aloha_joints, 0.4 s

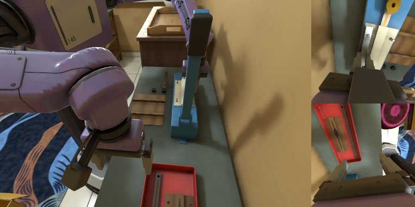R joints 125 64 48 107 -51 -92 -43, 482 -328 196, 0 0 -100, -96 -29 0, 94. L joints 97 29 65 89 -60 -81 8, 528 114 97, 0 0 -100, -96 -29 0, 15. Torso joints 772. Base. Camera 624 -451 524, -32 67 -67, 91 40 -4
[1.689, 0.501, 1.130, 1.554, -1.048, -1.413, 0.132, 0.16, 2.190, 1.118, 0.832, 1.871, -0.894, -1.599, -0.758, 1.00, 0.772, 0.000, 0.000, 0.000]

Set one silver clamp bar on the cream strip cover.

[1.681, 0.496, 1.125, 1.547, -1.057, -1.401, 0.127, 0.10, 2.189, 1.117, 0.832, 1.870, -0.894, -1.599, -0.759, 1.00, 0.772, 0.000, 0.000, 0.000]
